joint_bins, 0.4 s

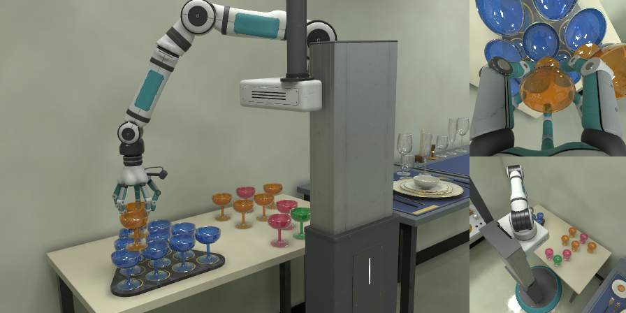R joints -56 70 81 0 29 -24, 385 478 939, 0 0 -100, 19 98 0, 82, tips 0 -50 146, 48 -16 146, 29 39 146, -28 39 146, -48 -16 146. Torso joints 980. Base. Camera -978 1059 1398, 80 -57 -20, -59 -81 -3

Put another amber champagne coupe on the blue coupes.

128 128 128 128 128 128 144 128 126 128 129 128 128 129 130 128 126 131 128 127 128 128 128 128 128 128
